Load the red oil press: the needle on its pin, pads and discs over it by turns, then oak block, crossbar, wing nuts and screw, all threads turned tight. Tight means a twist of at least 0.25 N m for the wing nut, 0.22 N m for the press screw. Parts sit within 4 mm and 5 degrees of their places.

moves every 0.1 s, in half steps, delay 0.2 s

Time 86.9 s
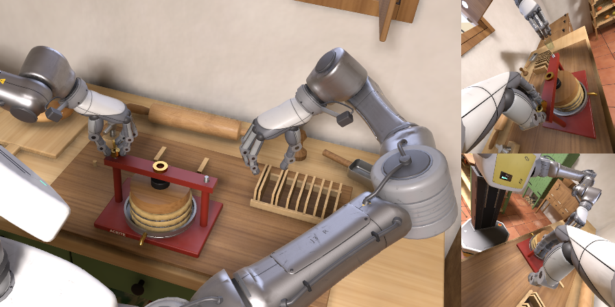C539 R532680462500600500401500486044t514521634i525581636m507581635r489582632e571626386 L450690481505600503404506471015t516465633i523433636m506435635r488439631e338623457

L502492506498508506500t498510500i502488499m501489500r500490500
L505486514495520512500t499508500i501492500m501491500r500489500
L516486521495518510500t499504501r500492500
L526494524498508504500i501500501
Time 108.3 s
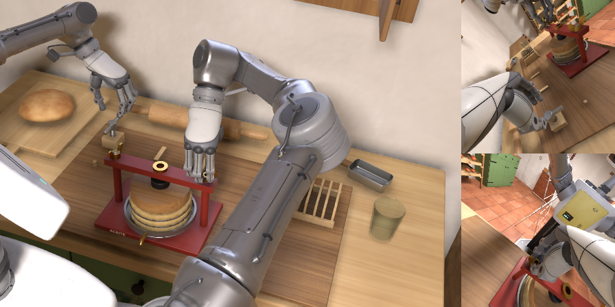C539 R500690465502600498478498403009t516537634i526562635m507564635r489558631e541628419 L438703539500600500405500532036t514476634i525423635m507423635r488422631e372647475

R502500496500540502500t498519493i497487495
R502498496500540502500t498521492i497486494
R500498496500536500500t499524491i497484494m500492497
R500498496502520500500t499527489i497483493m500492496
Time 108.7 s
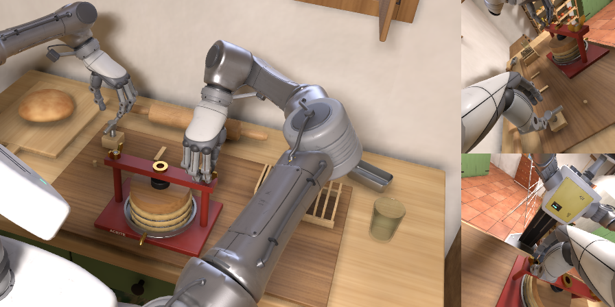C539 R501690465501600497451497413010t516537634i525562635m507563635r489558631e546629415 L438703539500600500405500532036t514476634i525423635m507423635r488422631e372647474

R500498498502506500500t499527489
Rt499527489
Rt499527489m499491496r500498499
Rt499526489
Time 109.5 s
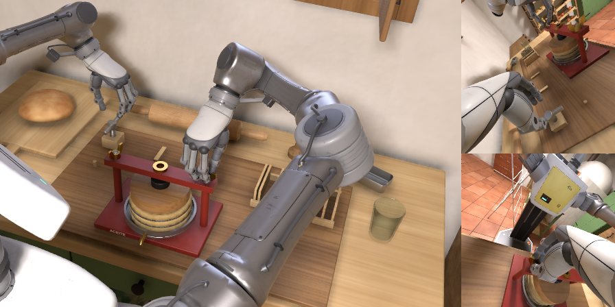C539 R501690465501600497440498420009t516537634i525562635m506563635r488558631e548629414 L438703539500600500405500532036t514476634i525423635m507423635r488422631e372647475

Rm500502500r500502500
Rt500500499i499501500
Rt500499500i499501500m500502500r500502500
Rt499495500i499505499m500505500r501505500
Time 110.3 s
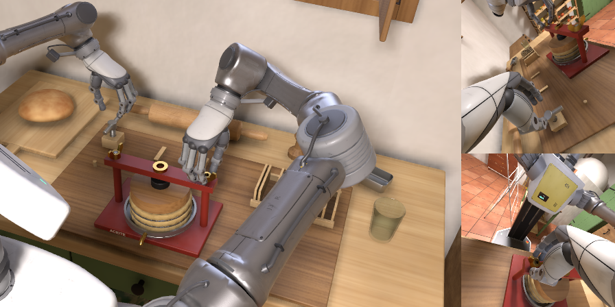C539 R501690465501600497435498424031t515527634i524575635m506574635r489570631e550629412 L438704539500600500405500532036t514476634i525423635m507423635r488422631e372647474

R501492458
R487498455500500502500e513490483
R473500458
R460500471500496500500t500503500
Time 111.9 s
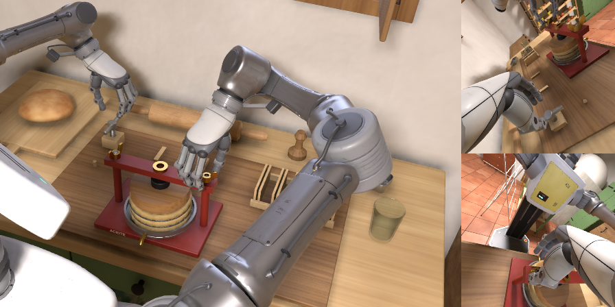C539 R501688458500600500434499425045t513518635i525579635m506579635r489581631e555626406 L438703539500600500405500532036t514476634i525423635m507423635r488422631e372647474

R453498481500498500500
R452498504500498500500t501507499
R460498529500496500500t501508499
R479500543t501505499
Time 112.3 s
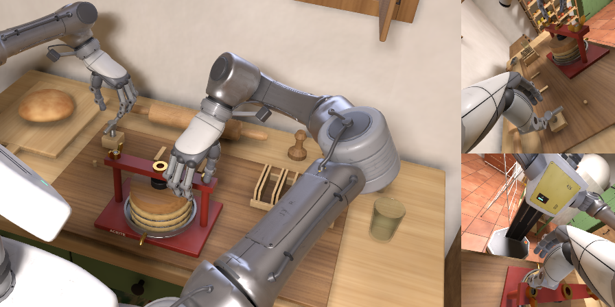C539 R493688454500600500435500424044t513519634i525579635m506579635r489581631e553624407 L438703539500600500405500532036t514476634i525423635m507423635r488422631e372647475

R503500546500496500500
R527500536
R547500519500498500500t499496501
R551500494500498500500t499494501
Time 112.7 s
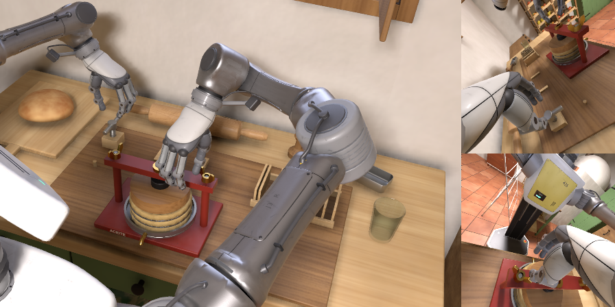C539 R493688463500600499437500422035t515528633i525579635m506579635r489581631e548627413 L438703539500600500405500532036t514476634i525423635m507423635r488422631e372647474

R544500471502496500500t499493501
R525500454t499495501
R502498446500498500500
R477498452498498500500
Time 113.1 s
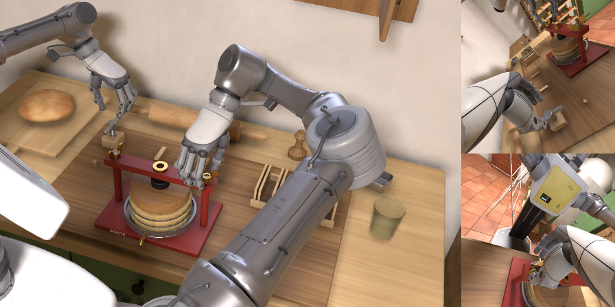C539 R501689458500600500439500421046t513517635i525579635m506579635r489581631e554626408 L438703539500600500405500532036t514476634i525423635m507423635r488422631e372647474

R460498471498498500500t501504499e489492507
R452498494500496500500t501506499
R453498519500496500500t501507499
R469500536t501506499
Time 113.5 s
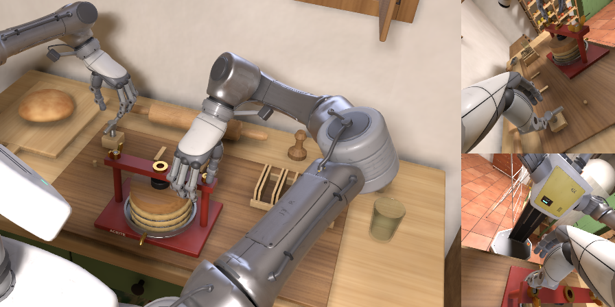C539 R495689453500600500441500420045t513518634i525579635m506579635r489581631e553624407 L438703539500600500405500532036t514476634i525423635m507423635r488422631e372647475

R492500548500496500500
R519500542
R540500529t499497501
R550500506502498500500t499495501
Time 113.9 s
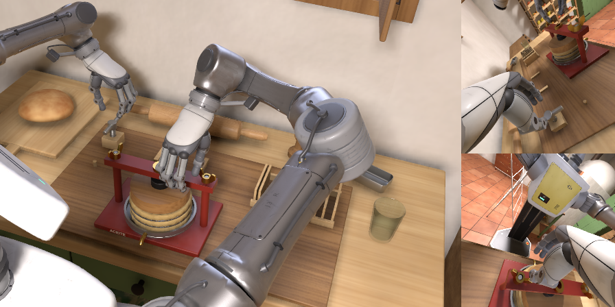C539 R492689462500600499442500418035t515528633i525579635m506579635r489581631e547627414 L438703539500600500405500532036t514476634i525423635m507423635r488422631e372647475

R549500482500496500500t499493501
R536500475t499494501
R517500483t499497501
hold
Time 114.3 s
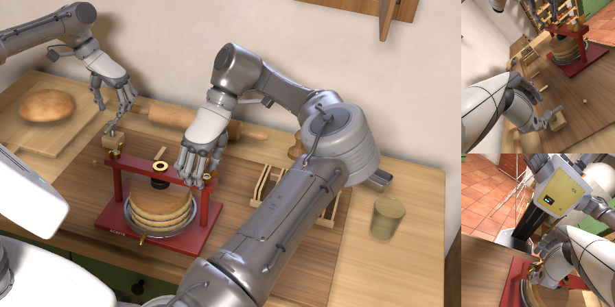C539 R502689461500600500444500417043t514520634i525579635m506579635r489581631e551627411 L438703539500600500405500532036t514476634i525423635m507423635r488422631e372647475

R498498496t500502500
hold
R499498482t501504499
R497498460500498500500
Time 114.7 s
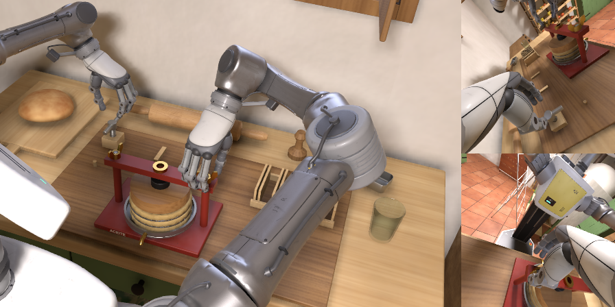C539 R502689461500600499444500417045t513518635i525579635m506579635r489581631e552627410 L438703539500600500405500532036t514476634i525423635m507423635r488422631e372647475

R485498453t501506499
R467498461500496500500
R455498483t501507500e481496515
R451498508500498502500t501507500e466500530
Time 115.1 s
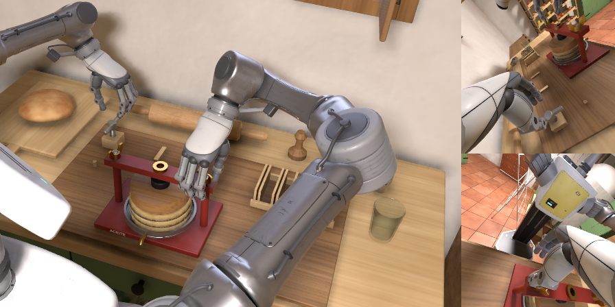C539 R499689453500600500445500416045t513519634i525579635m506579635r489581631e554625407 L438703539500600500405500532036t514476634i525423635m507423635r488422631e372647475

R462500531500498502500t501505500
R481500545500496500500
R509500545t500499500
R532500534500496500500t499496500
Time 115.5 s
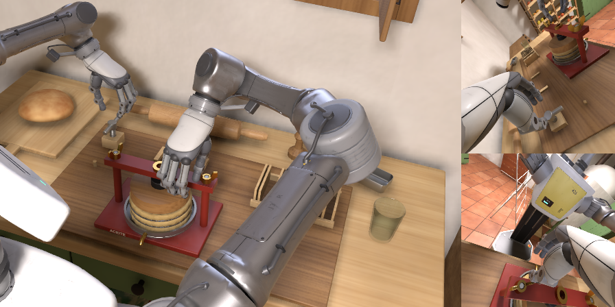C539 R491689458500600499447499415035t515528634i525579635m506579635r489581631e547626413 L438703539500600500405500532036t514476634i525423635m507423635r488422631e372647474

R545500513t499494500
R551500492502498500500t499492501
R544500475502498500500t499493501
R531500466t499495500
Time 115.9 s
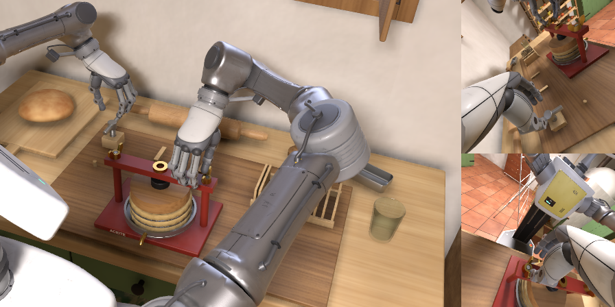C539 R499689463500600499449499414039t514524634i525579635m506579635r489581631e548627413 L438704539500600500405500532036t514476634i525423635m507423635r488422631e372647474

R514498477t500499500
R502498496i500501501
R495498510i500497501m500497501r500497500
R493500514i500493500m500493500r500493500
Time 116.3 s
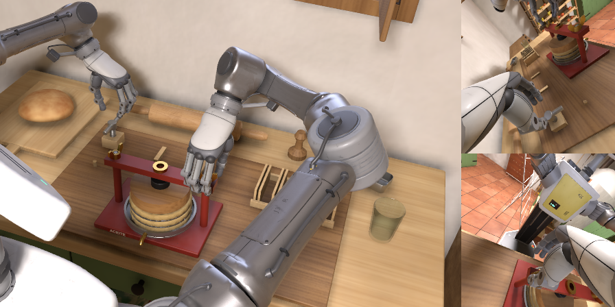C539 R503689459500600500450500414046t513518634i525580635m506579635r489581631e552627410 L438703539500600500405500532036t514476634i525423635m507423635r488422631e372647474

R493500512m500495500r500490500
R495498510i500494500m500495500r500496500
R495498510t500505500i499498500m500499500r500497500
R493498510t501516497i499493498m500497499
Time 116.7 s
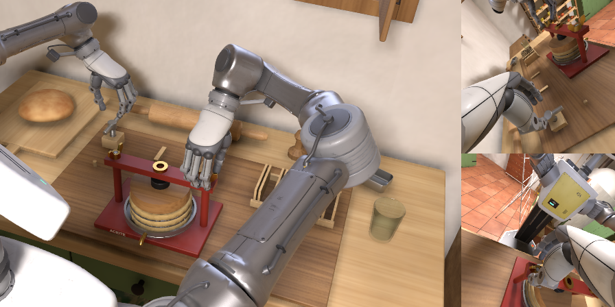C539 R502689462500600500449499414037t513519634i525573635m506573635r489572631e549628412 L438703539500600500405500532036t514476634i525423635m507423635r488422631e372647475

R494500506t501504500i500498500m500498500r500498500
Rt500502500m500498500
Rt500501501
Rt501504500
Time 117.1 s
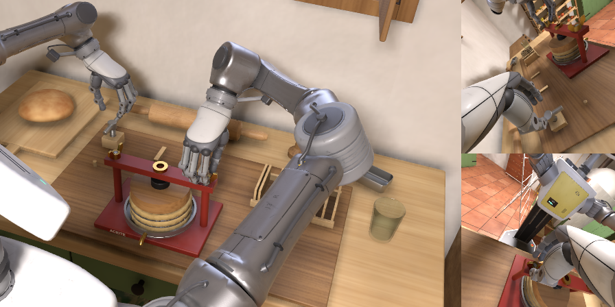C539 R501690464500600500450499414026t515527634i525569635m506570635r489570631e548628414 L438703539500600500405500532036t514476634i525423635m507423635r488422631e372647474

Rt500505499i500497499m500499500
R500498498t501514497i499492498m500495499
R500498498500502500500t500500501i499500500m501500500
R500498498500516500500t500505499i500499499m500499499
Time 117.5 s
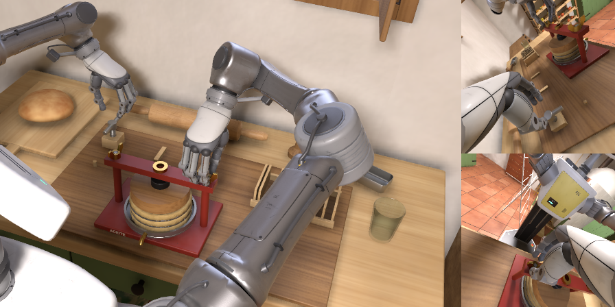C539 R501689464500600500449500414016t516535633i525566635m506568635r489570631e548628414 L438703539500600500405500532036t514476634i525423635m507423635r488422631e372647474

R500498496500530500500t499494502i501505501m500503501
R500498496500536500500t499496501
R500498496500536500500
R500498496500536500500e519496481
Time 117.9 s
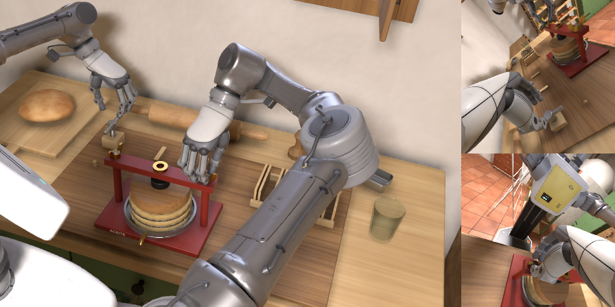C539 R501689464500600499434500424020t516533634i525569635m507570635r489570631e551628411 L438703539500600500405500532036t514476634i525423635m507423635r488422631e372647474

R498498496502536500500
R498498496502536500500
R500498496500536502500
R500500498500536502500m500499500
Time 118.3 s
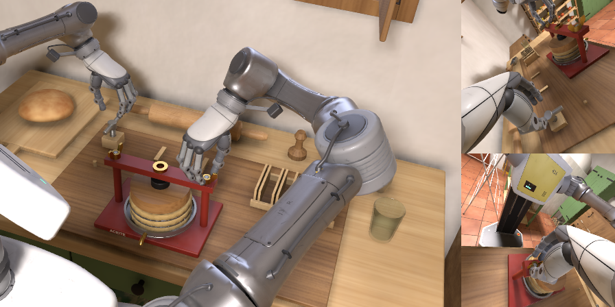C539 R500689464501600500416500445023t515531635i525570635m507570636r489570631e556626406 L438703539500600500405500532036t514476634i525423635m507423635r488422631e372647474

R498500498500536500500m500499499
R498498496500536500500
R498498498502536502500t500502499m499498499
R500498498502538502500
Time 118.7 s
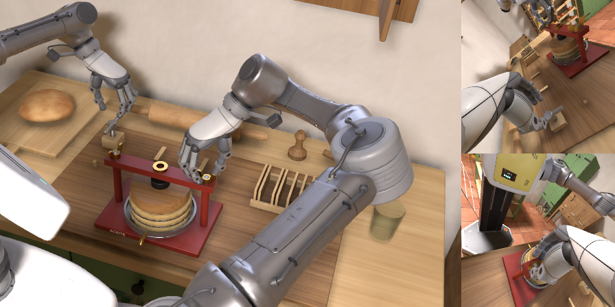C539 R500689464500600499405500470024t515530635i525570635m507571635r489570631e561625400 L438703539500600500405500532036t514476634i525423635m507423635r488422631e372647475

R500498498500538500500
R498498498500536500500
R498498498502536500500
R498498498502536500500m500497499e508482477
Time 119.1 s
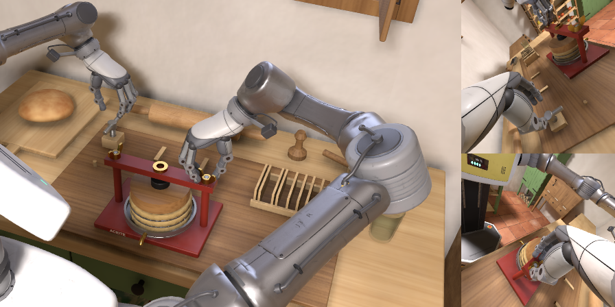C539 R500689464500600499400500497023t515531634i525570635m506571635r489570631e565624394 L438703539500600500405500532036t514476634i525423635m507423635r488422631e372647474

R500498498500536500500t501503500
R498498498500536500500
R498498498502536500500m500496499
R500498498502536500500t501504499
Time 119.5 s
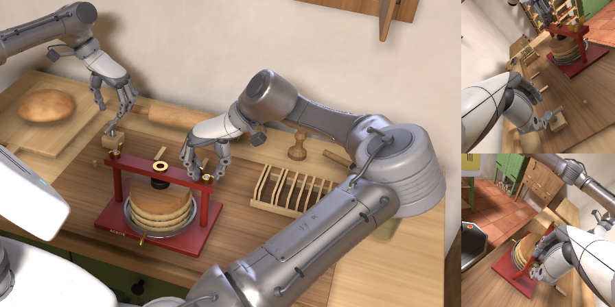C539 R500689464500600499403500524024t515530635i525570635m507571635r489570631e566619389 L438703539500600500405500532036t514476634i525423635m507423635r488422631e372647475

R500498498500538500500t501505499
R498498498500538500500m499495499
R498498498500536500500t501506499
R500498498500532500500m498494499
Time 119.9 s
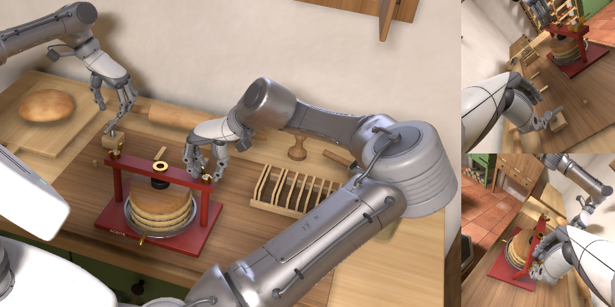C539 R500689464500600500413500549025t515529635i525570635m508572636r489570631e566614384 L438703539500600500405500532036t514476634i525423635m507423635r488422631e372647475

R500498496502524500500t501507498m498494498
R498498496502516500500t501508498m498493497
R500498498500512500500
R500498496500510500500t502509498m498492497
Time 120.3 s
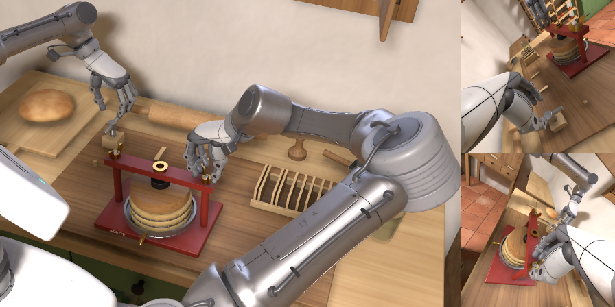C539 R499689464500600501423499564026t515529635i525570635m507572636r489570631e565610382 L438703539500600500405500532036t514476634i525423635m507423635r488422631e372647475

R500498496500510500500t502510498
R500498498500512500500
R500498498500512500500t502511498m497491497
R500498496500510498500m497490497
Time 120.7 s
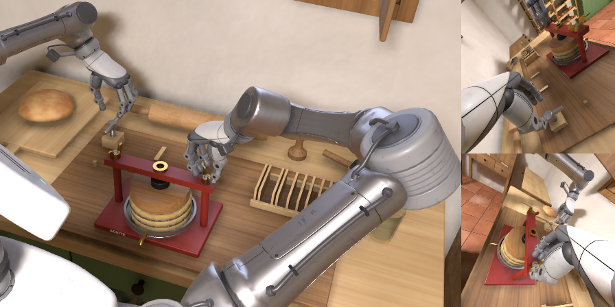C539 R499689465499600500426499568026t515529635i525570635m507572636r489570631e564608381 L438703539500600500405500532036t514476634i525423635m507423635r488422631e372647475

R500498498500510498500t502512498
R500498498500512500500m498489496
R500498498500512500500
R500498498500512500500t502513497
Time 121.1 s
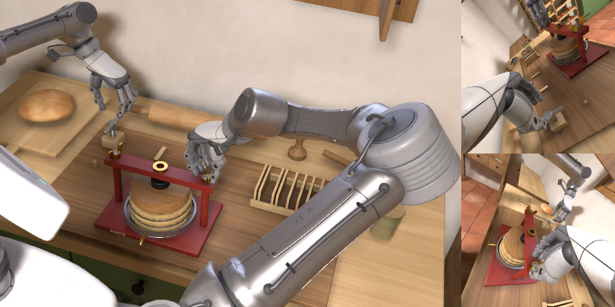C539 R499689464500600500430500571026t515529635i525570635m506572636r489570631e562606381 L438703539500600500405500532036t514476634i525423635m507423635r488422631e372647475

R500498498500512500500m498488495
Rt503514496
R500498498500500500500t503515496
Rm499487495
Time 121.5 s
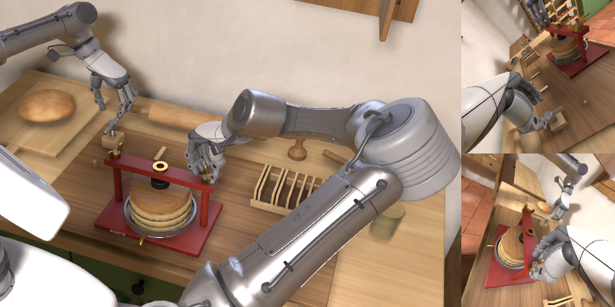C539 R499689465500600500433500574026t515529635i525570635m506572636r489570631e561604381 L438703539500600500405500532036t514476634i525423635m507423635r488422631e372647475

hold
Rt503516496m499487495
Rm498487494
hold
R500498498500494500500t502512496i500504500m498491495r500504500 L498502496
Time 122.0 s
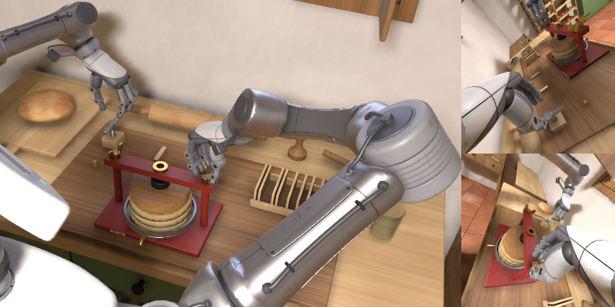C539 R499689465500600500431500572025t515529635i525570635m506571636r489570631e562605381 L438703539500600500405500532036t514476634i525423635m507423635r488422631e372647475

R500498498500478500500t502508496i500508500m499495495r500507500 L498508496
R500496498502478500500t501504497i500510500m499500496r500510500 L498518498
Rt500501498m499502497 L498528498500498500500
Rt500499499m500504499 L496534498
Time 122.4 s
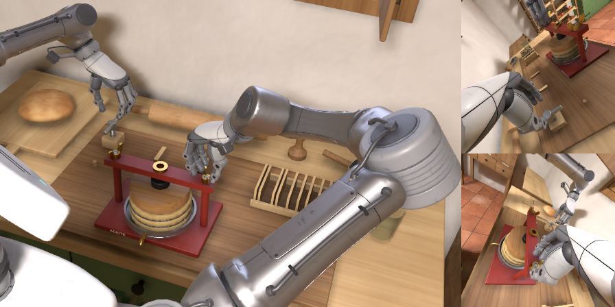C539 R499690465499600500422500563027t515531633i525577635m505571633r489577631e565610382 L438706539500600500405500532036t514476634i525423635m507423635r488422631e372649475

R498496498500502500500t499497500m500504501 L494536496500498500500t500501500
Rt499496500m501505502 L498530496500498500500t500498500i500504500m500503500r500503500
Rt499495501m501505503 L500520498t501496500i500505500m500504500r500505500
Rt499494501m501504502 L500510496i500505500m500504500
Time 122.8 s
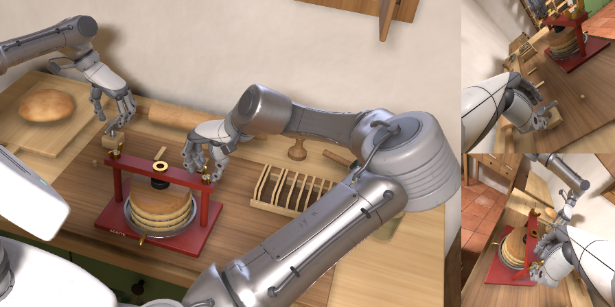C539 R499689465499600500422499563035t515528632i525581635m505577633r489581631e565610382 L437713539500600500405500530035t514476634i525424636m507424635r488423631e371653475

Rt499495502 Lt501496500i500505500m500504500r500505500
Li500505500m500504500r500504500
Lt500497501i500505500m500504501r500505500
Lt500497501i500506500m500504501r500505500
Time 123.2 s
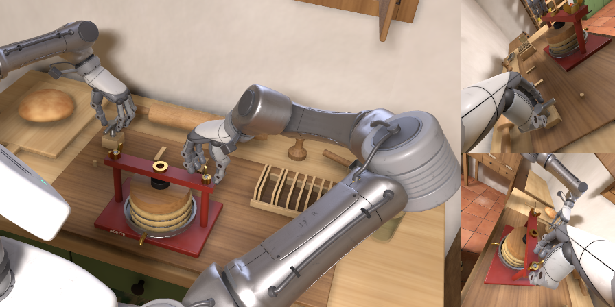C539 R499689465499600500422499563043t514521634i525581635m506581635r489581631e565610382 L437715539500600500405500530024t515471634i525431636m507430635r488430631e371654475

Lt501496500i500506500m500505500r500505500
R498500498 L498498498t500499500i500501500m500506500r500505500
R496500500 Lt501496499i500502499m500501499r500505500
L496498498t502484496i499509497m500504498r500505500
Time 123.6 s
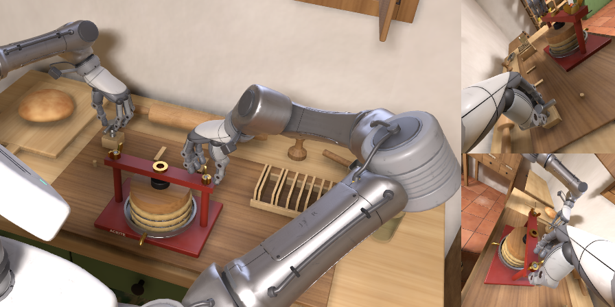C539 R499689465499600500422499563043t514521634i525581635m506581635r489581631e565610382 L438715539500600500405500530019t515470635i525435636m507434636r488436631e371654475

Lt503476492i498514495m499506496
Lt502476492i498514495m499508497r500503499
Lt502477492r500504498
R500496496 Lt502478493
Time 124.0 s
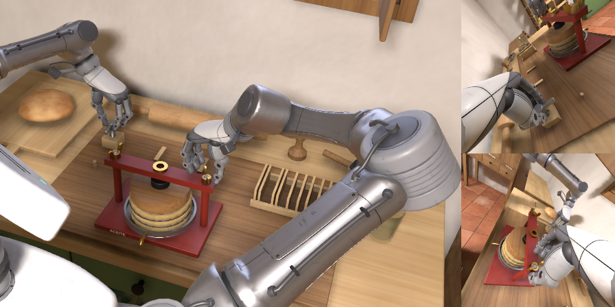C539 R499689465499600500422499563043t514521634i525581635m506581635r489581631e564610383 L437715539500600500405500530015t516466634i525436636m506434635r488439632e371654475

R500488498 L498488496t502478493i497514495
R500476498 L500478496t502478493r500502499
R502462496500496500500 L500460494500498500500t502476492m500509497e510482501
R508454495500490500500 L503446488500496500500t502476491e502470498
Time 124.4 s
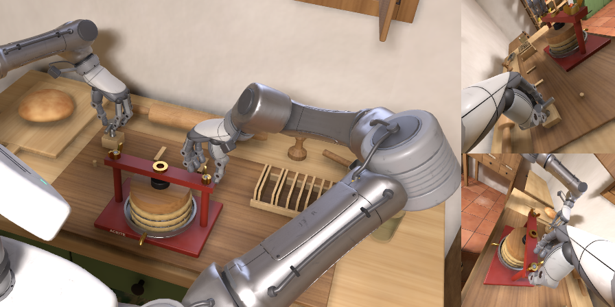C539 R499687465499600500422499563043t514521634i525581635m506581635r489581631e564609382 L437713539500600500405500530015t516467634i525437636m506434636r488440631e371653475

R520458495500480500500 L514436473502492500500t502473490i497516494m500509496e482460493
R532470496500468500500 L527434454500488500500t503470489i497518493m500510495r501502499e471456488
R542488495500458500500 L539438431500482500500t503469488i497519492m500511495r501503499e457450483
R550498496500452500500 L551444411500476498500t503469488r500502499e451444478
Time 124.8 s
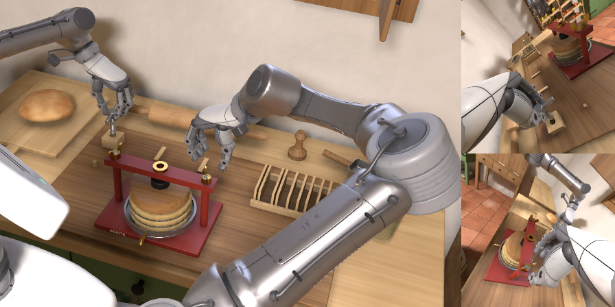C539 R503679465499600500414499551043t514521634i525581635m506581635r489581631e566611380 L440701534500600500403500524015t516466634i525436636m506434636r488440631e366644473

R553502494500450500500 L555446402500472498500t502469488e458442475
R551502494500450500500 L556448398498470498500t502469487e474436474
R551502494500448498500 L558448396498470498500t502469487e490430473
R550502496498448498500 L558448398500470498500t502469488m500511495
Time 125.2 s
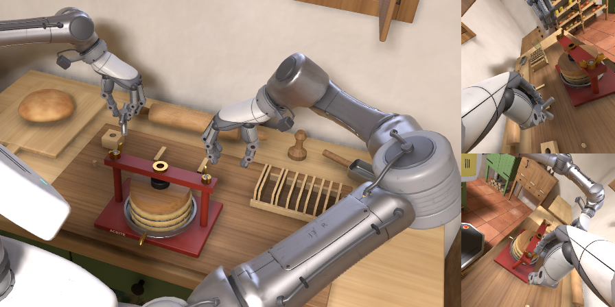C539 R515679464499600501401499516043t514521634i525581635m506581635r489581631e569619383 L452690514500600500400500504014t516466634i525437636m506434636r488441630e356630467

R550504496498450498500 L558448398500470498500t502470488
R548502496500452498500 L556448398498470498500t502470488
R544502495500454498500 L558450398498472498500t502470488e534424468
R536502497498462498500 L553456404500472498500t502470488e542430469
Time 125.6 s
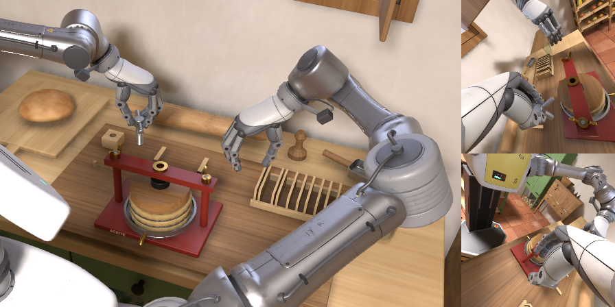C539 R526679463499600501403499478043t514521634i525581635m506581635r489581631e568623389 L464679492501600501402501482014t516466634i525437636m506434636r488441630e357613460

R524502496498474498500 L544468419500476500500t502470488e540448477
R512500497500484496500 L533484438498480498500t502470488
R504500500500492496500 L519496463498486498500t501470488
R498498500 L507504482t501470488
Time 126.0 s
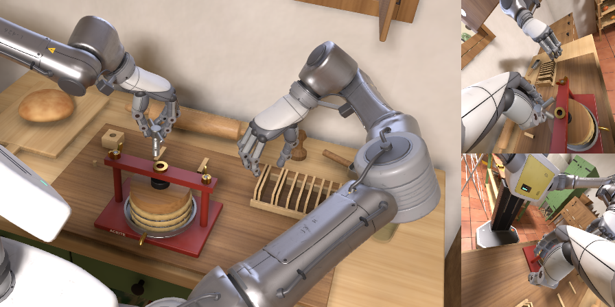C539 R532680462499600500410499457043t514521634i525581635m506581635r489581631e566625393 L475673474501600501407501463014t516466634i525437636m506434636r488441630e364600454

Lt501470488
L498500496t501470488r500501500
R498498498500500500500 Lt501470488
Lt501470488
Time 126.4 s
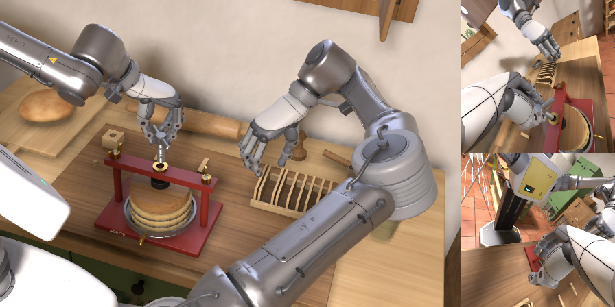C539 R532680463500600500410500456043t514521634i525581635m506581635r489581631e566625394 L476673473501600500408501462014t516466634i525437636m506434636r488440631e366600454

Lt501470488r500502499
Lt501470488
R496498498 L496498500500498500500t501470488
Lt500470488
L496498498t500470488
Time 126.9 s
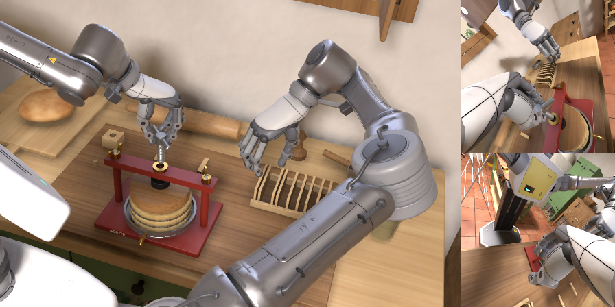C539 R532680463500600500410500456043t514521634i525581635m506581635r489581631e566625394 L476674473501600500408501461014t516466634i525437636m506434636r488441630e366600454

Lt500470488
Lt500470488
Lt500470488
L498500498500500502500t500470488m500511494
L500502496502502504500t500470488
L500504496t500470488
L498506498t500470488r500501500
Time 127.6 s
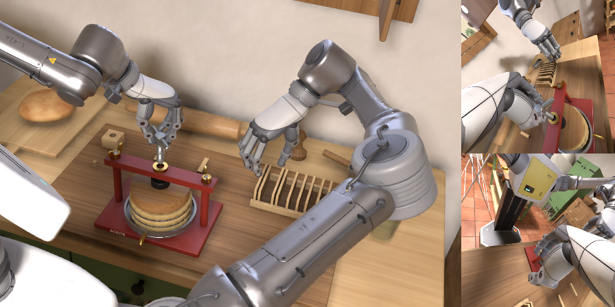C539 R532680463500600500410500456043t514521634i525581635m506581635r489581631e566625394 L476674473500600500408500461014t516466634i525437636m506434636r488441630e366600454

L496508498t499470488
L496508498t499470488
L498508498t499470488
L498508498t499470488
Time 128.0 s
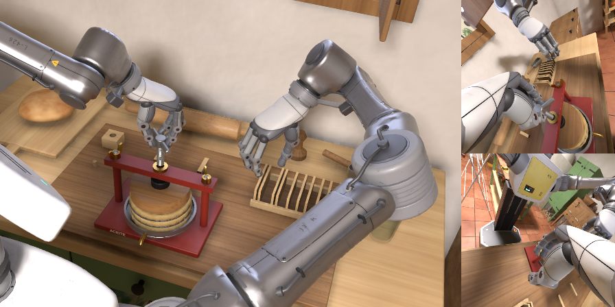C539 R532680463500600500410500456043t514521634i525581635m506581635r489581631e566625394 L476676473499600501408500462014t516466634i525437636m506434635r488440631e367601455

L498508498t499470488
L498508498t499470488
L498504498500510500500t499470488m500511495
L498498498500500500500t499470487
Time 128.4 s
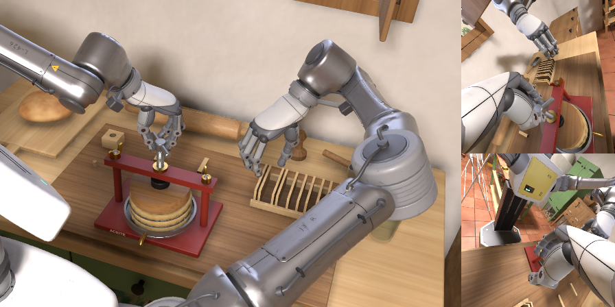C539 R532680463500600500410500456043t514521634i525581635m506581635r489581631e566625394 L476678473499600501408500462014t516466634i525437636m506434635r488441631e367602456

L498500500t499470488
Lt499470488r500502500
Lt499469488
Lt498470488
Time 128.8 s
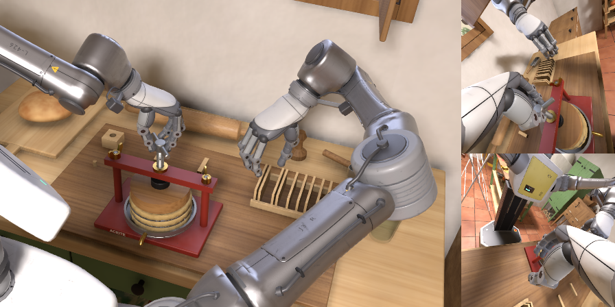C539 R532680463500600500410500456043t514521634i525581635m506581635r489581631e566625394 L476678473499600501408500462015t516467634i525437635m506434635r488440631e367602456

Lt498470488r501503499
L498502500500504500500t498470488
L498502500500518500500t498469488
L498502500500532500500t498469488
L498502500500538500500t498469488
